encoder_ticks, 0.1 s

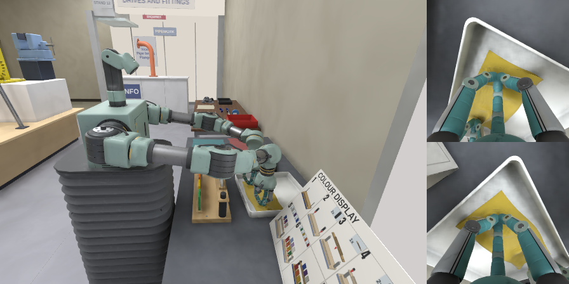R joints 85 13 -99 56 -117 93 82, 625 -102 30, 0 1 -100, -40 92 1, 0, tips 0 -6 148, 5 4 149, -6 4 149. L joints 80 10 -90 58 -128 100 74, 612 71 26, 0 0 -100, 54 84 0, 0, tips 0 6 147, 7 -4 147, -8 -5 147. Torso joints 340. Base. Camera 334 -842 617, 8 93 -37, 100 -8 1
3010,2194,921,2687,722,3109,2980,0,0,-6,148,5,4,149,-6,4,149,2961,2167,1022,2704,589,3187,2888,0,0,6,147,7,-4,147,-8,-5,147,340,0,0,2048

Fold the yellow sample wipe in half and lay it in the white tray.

2999,2191,921,2679,720,3099,2981,12,0,9,140,-14,-8,136,14,-8,136,2953,2167,1022,2701,587,3179,2891,0,0,-1,144,-1,0,143,0,-1,143,340,0,0,2048
